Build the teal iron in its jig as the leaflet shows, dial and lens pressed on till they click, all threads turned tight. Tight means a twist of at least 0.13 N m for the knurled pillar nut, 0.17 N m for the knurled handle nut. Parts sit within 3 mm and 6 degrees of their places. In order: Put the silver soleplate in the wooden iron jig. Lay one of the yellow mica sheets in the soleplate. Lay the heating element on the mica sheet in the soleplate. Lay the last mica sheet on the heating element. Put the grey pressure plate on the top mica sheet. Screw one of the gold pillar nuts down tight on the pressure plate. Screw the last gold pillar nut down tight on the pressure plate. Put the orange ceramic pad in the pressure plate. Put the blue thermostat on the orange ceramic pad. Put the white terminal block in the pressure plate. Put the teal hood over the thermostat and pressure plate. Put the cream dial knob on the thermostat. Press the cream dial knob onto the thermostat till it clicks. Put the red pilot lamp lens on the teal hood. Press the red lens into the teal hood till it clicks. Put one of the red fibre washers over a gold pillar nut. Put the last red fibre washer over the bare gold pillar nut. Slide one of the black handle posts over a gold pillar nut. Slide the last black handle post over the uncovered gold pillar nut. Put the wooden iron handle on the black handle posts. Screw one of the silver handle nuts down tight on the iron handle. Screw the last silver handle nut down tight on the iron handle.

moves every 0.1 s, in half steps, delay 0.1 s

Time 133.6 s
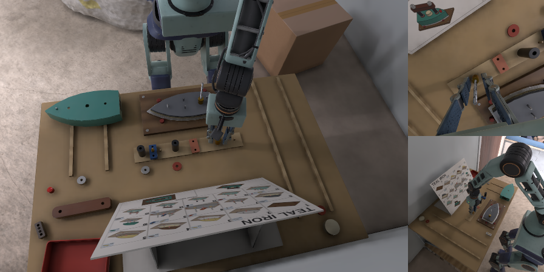C563 R525676341500600500400500507031e536537393

R500500500500500500477
hold
hold
hold
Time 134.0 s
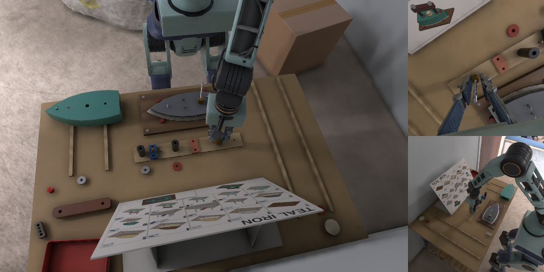C563 R525676341500600500400500507018e536537394

R500500500
hold
R500496500
R500482500
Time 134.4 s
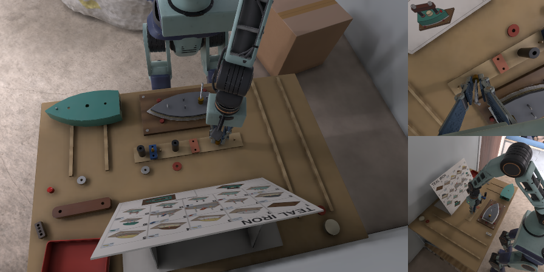C563 R525676341500600500400500507016e536537394

R496466503500494500500
R478454515500454500500
R459452529500412500500
R444460538500394500500
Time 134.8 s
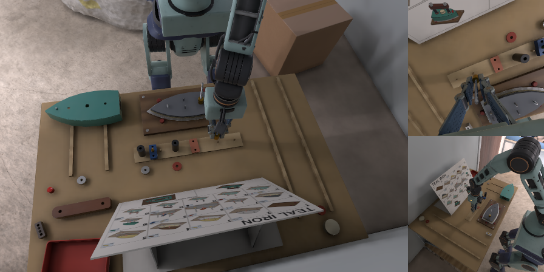C563 R522669343500600500401500483016e532532398

R439470543500392500500
R436476546500392500500e435468531
R436480546500392500500e443474532
R434484546500390502500
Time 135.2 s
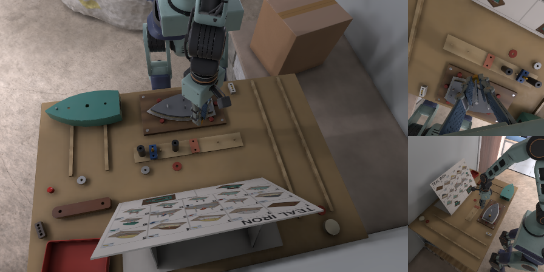C563 R508662353501600499446500416016e516523405

R434488546500392502500
R434492546500390502500
R434498546500390500500
R443510540500392500500
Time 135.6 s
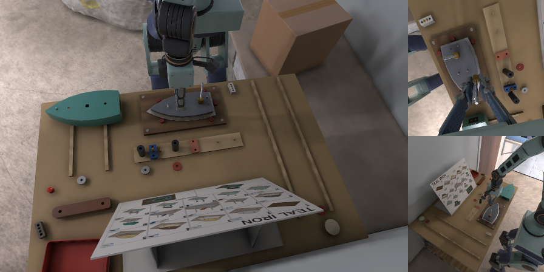C563 R494660362501600499525499403016e504518412

R452522534500398502500
R471522520500436502500
R491514506500478500500
hold
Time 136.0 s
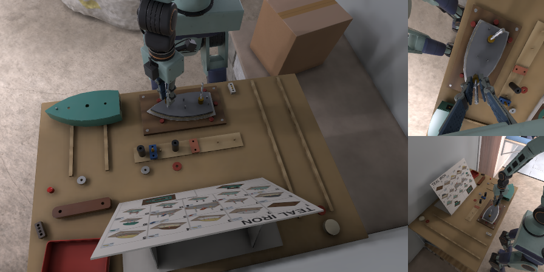C563 R485664368501600500575499434016e496518413

hold
hold
R500506500
R498514500498502500500
R498516500
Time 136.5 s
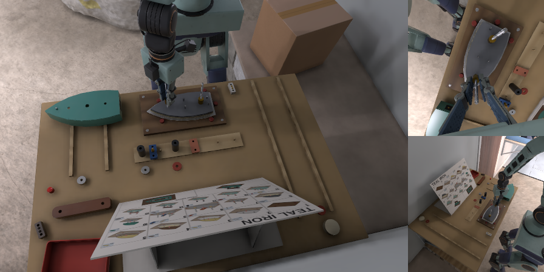C563 R485665368501600500575499434016e495519412

R500512500
R500512500
R500514500
R500510500
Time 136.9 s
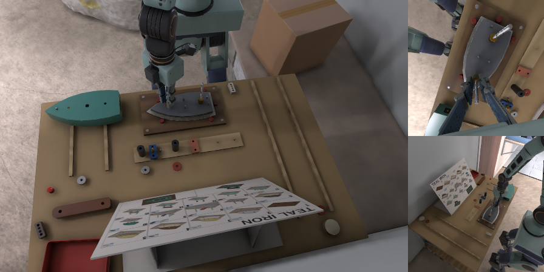C563 R485668369501600499575499433016e495520409

hold
hold
R500502500502548500500
R500504502502596502500e534504487
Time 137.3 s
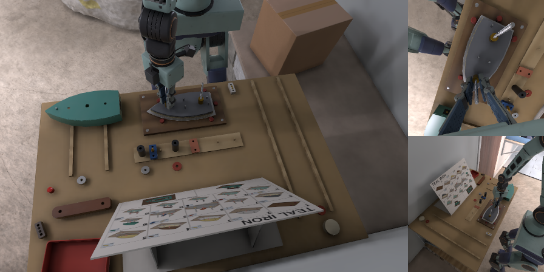C563 R485669368501600499571499430016e494521408

R502504502502612502500
R502504502502616502500
R502504502502616500500
R502504500502616500500
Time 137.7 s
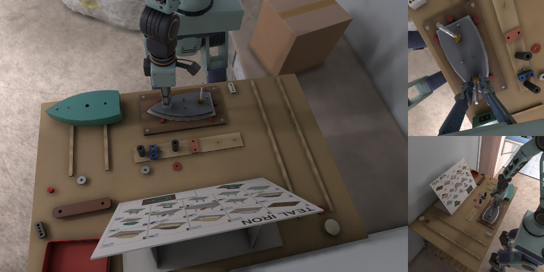C563 R485669369500600499495499400016e501521406

R502504500502616500500
R502504500502616500500e538510486
R502504500502614498500
R502504500502614498500
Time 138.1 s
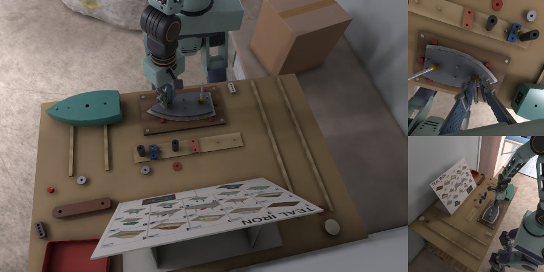C563 R485669369500600500420499440016e508522405

R500504500500616500500e540512486
R500504498500616500500
R500504498500616500500
R500504498500616500500
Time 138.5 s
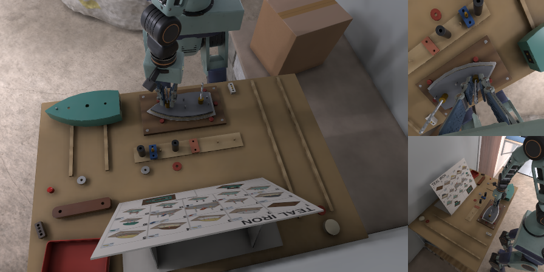C563 R485669369500600500403500523016e516524403

R498504498500616500500e544520485
R498504500500616500500
R498504500500616500500
R498504500498616500500e548526484
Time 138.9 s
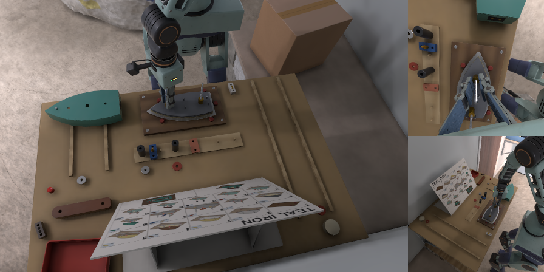C563 R486669369500600500455500589016e525528401

R496504501498618500500
R496504501500616502500
R496504501500614502500e551536488
R496504503500614502500
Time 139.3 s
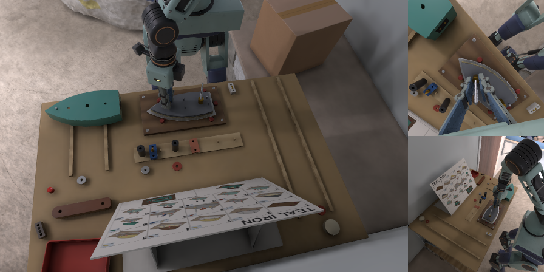C563 R486669368501600500540500592016e535533398

R496504503500616502500
R496504503502608502500e546540487
R496504503502566502500
R498504502
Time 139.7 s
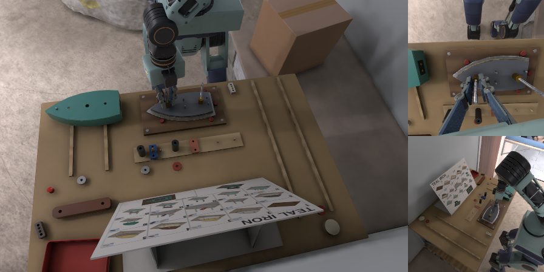C563 R486669368500600500593500536016e545540396

R498504502500506500500
hold
hold
R498504502502500502510
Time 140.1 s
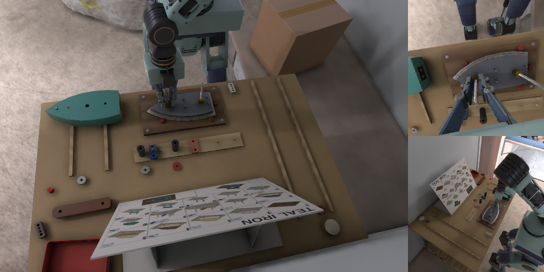C563 R486669368500600499595500531016e546541396

hold
R498504502500500500500
hold
hold
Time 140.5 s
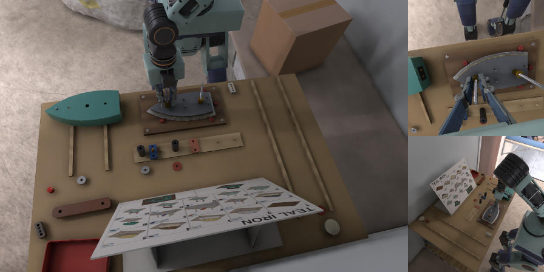C563 R485669368500600499595500531018e546542396

hold
R500500500500492500500
R502496500500454500500
R504492499500414500500
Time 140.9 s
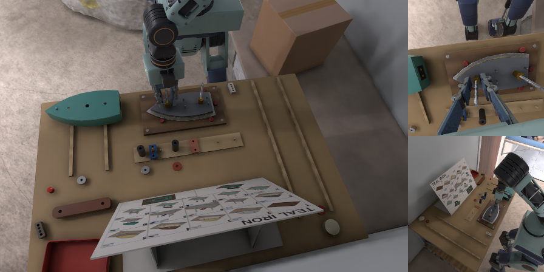C563 R485669369500600500593500537026e546542396

R502494500500394500500e468468515
R500498500500392500500
R500500500500390500500
R500500500500392500500
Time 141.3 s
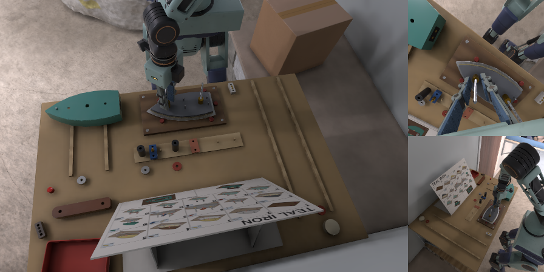C563 R486668369500600500539500592026e538535398

R500500500500392500500
R500500500500390500500
R500500500500392500500e463480509
R500500500500392500500
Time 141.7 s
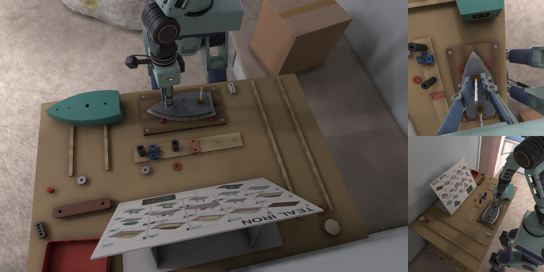C563 R486669369500600500457501590026e527528401

R502500500500392500500
R500500500500392500500
R498500500500394502500
R500500500500392500500
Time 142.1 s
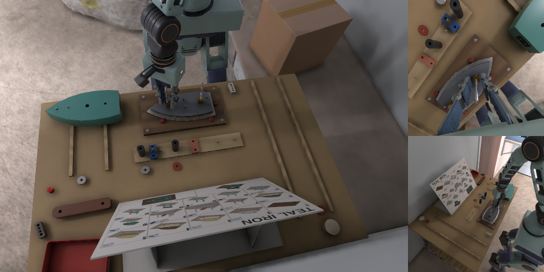C563 R486669369500600500405500531026e519525403

R500500500502390500500e469492506
R500500500500392500500
R500500500500392500500
R500498500500392500500
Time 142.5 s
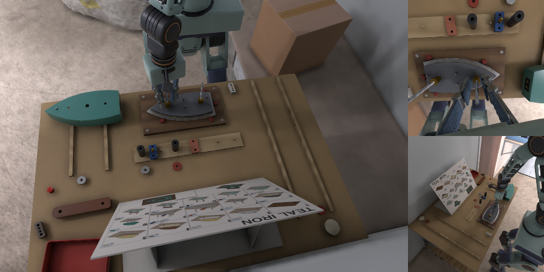C563 R486669369500600500413500450026e511523405

R500500500500392500500e475494505
R500500500500394500500
R500500500500394500500
R500500500500394500500
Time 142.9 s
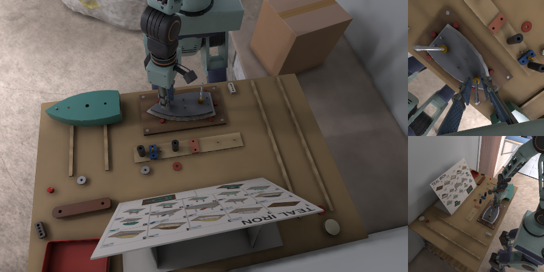C563 R485668369500600500479500402026e504521406

R500500500500394500500
R500500500500398500482
R500500500500438500500
hold
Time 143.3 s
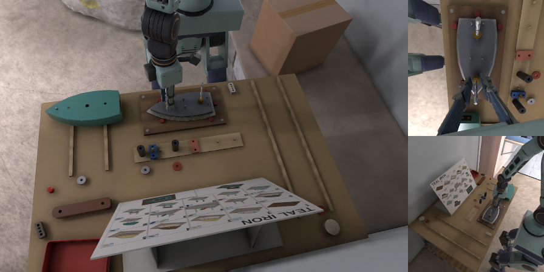C563 R485668369500600500552500414020e498521407

hold
hold
hold
R500500500500508500500
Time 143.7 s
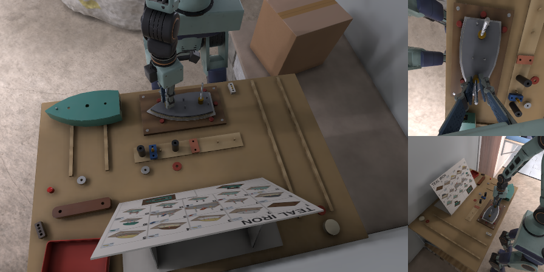C563 R485669369500600500554500416016e497521407

R500500500500548500500e518502496
R500500500500592500500
R500500500500610500500
R500500500500614500500
